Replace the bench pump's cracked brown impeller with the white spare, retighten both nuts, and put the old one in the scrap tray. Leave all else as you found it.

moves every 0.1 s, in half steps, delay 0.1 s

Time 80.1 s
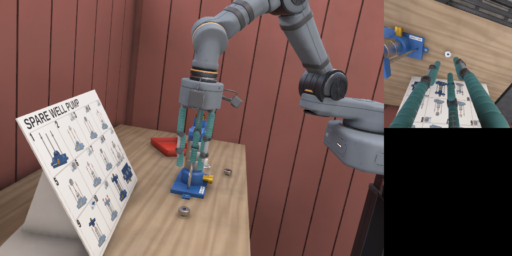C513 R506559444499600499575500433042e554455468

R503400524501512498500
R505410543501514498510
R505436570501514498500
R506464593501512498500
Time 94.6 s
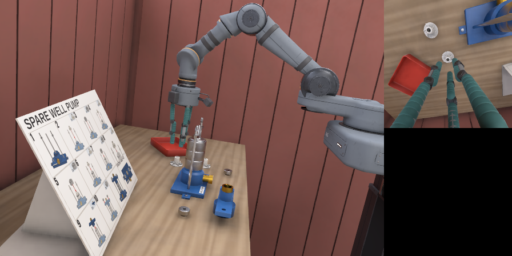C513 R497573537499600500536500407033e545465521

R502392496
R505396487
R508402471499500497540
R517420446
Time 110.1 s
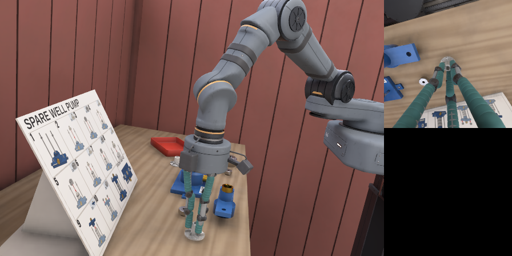C513 R513594420500600500537500407017e545476443

hold
R500502500
hold
R500504500
hold
hold
R500500500
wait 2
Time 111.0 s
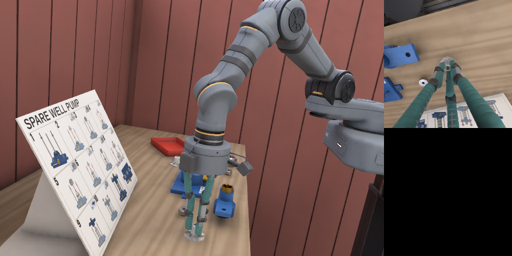C513 R513594420500600500537500407017e545476443

hold
R500500500500500500516
hold
hold
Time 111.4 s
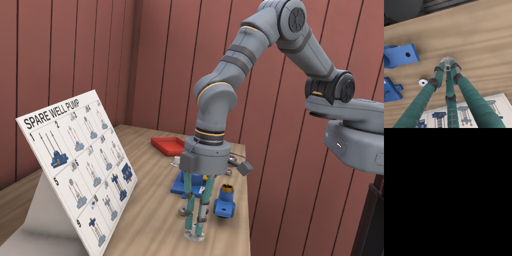C513 R513594420500600500537500407024e545476443

hold
hold
hold
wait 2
R500488500
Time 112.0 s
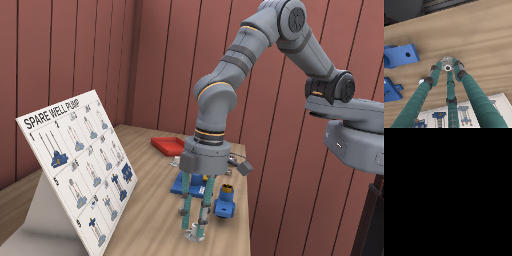C513 R513594420500600500537500407033e545476443

R500472500500502500500
R500450500
R500428500
R500412504
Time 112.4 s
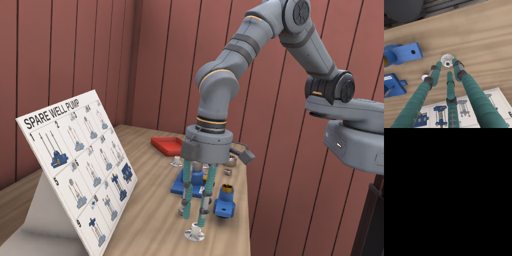C513 R513583420500600500536500407033e548469445

R500404509
R500404522
R498406535
R497414550
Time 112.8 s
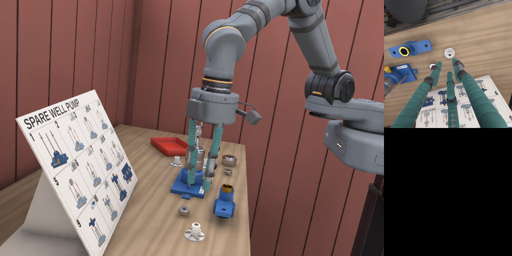C513 R513562425499600499536500407033e556458453

R497424563501500498540
R499436578
R497446586
R497458590
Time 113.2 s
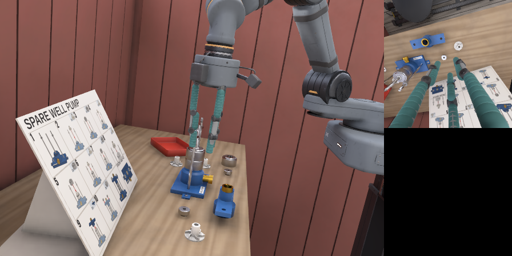C513 R512547441499600499536499407050e561450466

R497466595
R497474597
R496480601
R496486601
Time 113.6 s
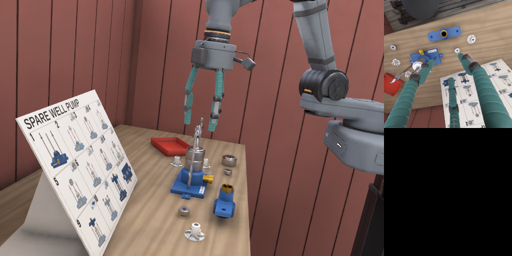C513 R512541462500600499536500407073e565447479

R497492599
R497496599
R497502597
R498524584
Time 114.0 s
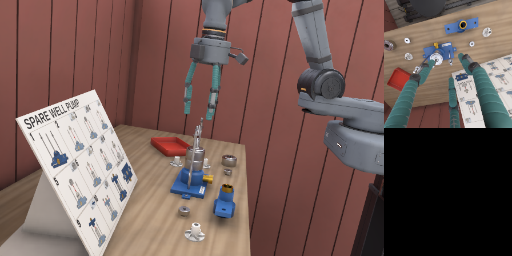C513 R511540484500600499536499407073e566446491

R497548563
R498566535502498501500
R499576511
R500578500
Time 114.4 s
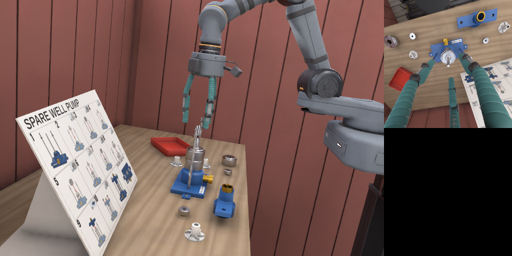C513 R511553494500600500537500407073e561448495

R499576497
R499568497
R501554498
R501540498
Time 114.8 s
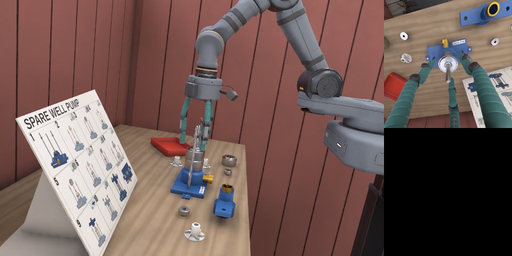C513 R511569493500600500537500407073e553453495

R500526500
R500514500
hold
hold
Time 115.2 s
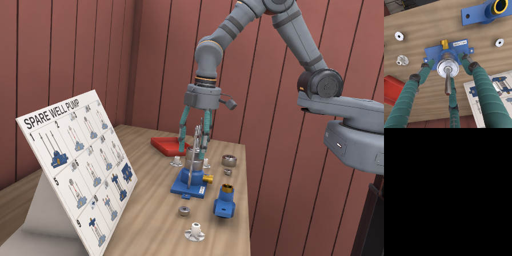C513 R511572493500600500537500407073e551455495

R500498500500500500479
hold
hold
hold
hold
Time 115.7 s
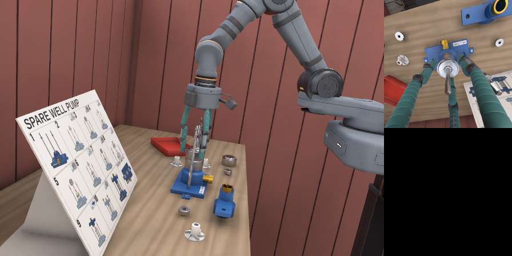C513 R511572493500600500537500407057e551455495

hold
hold
R500500500500500500495
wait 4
R500484500
R500466500
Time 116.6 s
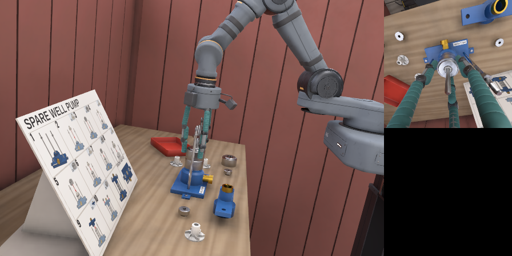C513 R511572493500600500537500407056e552454495

R500448500
R500434500
R500428500
R500426500
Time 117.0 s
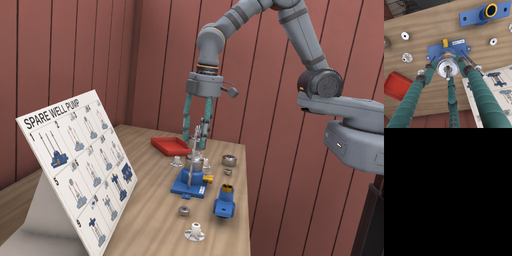C513 R511559493500600500537500407056e559449495

R500428500
R501430503
R505432521
R511438544
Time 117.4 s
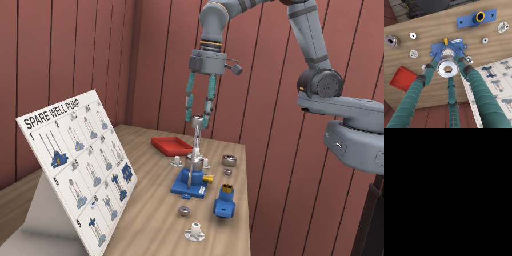C513 R511543494500600500537500407056e566446496

R519462573
R523486595
R524500602
R524504602
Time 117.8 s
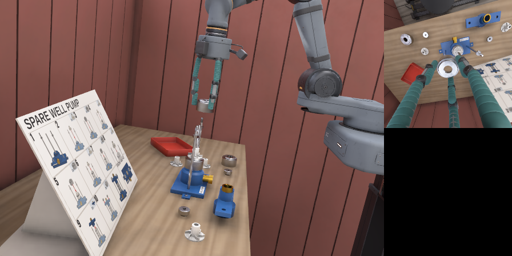C513 R515536511500600500537500407056e572444506

R528508599
R528510599
R525512600
R524516598
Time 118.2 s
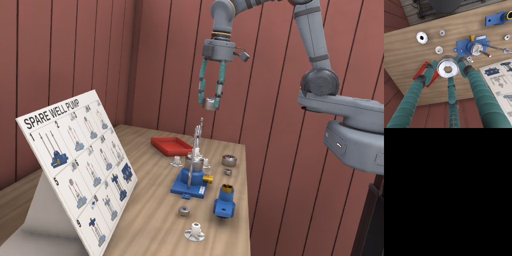C513 R521538533500600500537500407056e574445517

R524522598
R525528596
R526536594
R523544591
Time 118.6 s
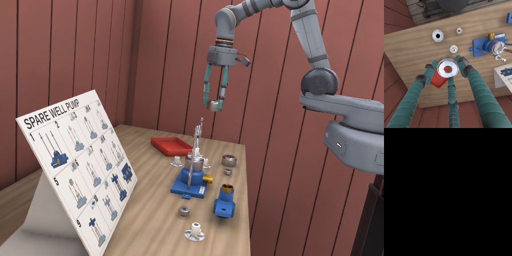C513 R527544555500600500537499407056e574448530

R521554582502502501500
R520564575
R516576562
R512586551
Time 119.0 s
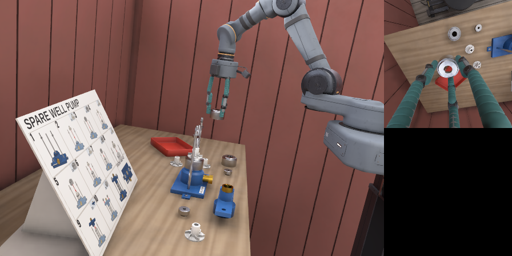C513 R532557573500600500536500407056e571454543

R508594533
R503596515
R502590505
R500578500
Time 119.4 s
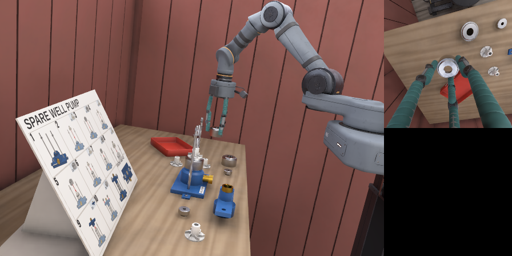C513 R534579579500600500536500407056e564465552

R499558497
R499536497
R501516498
hold
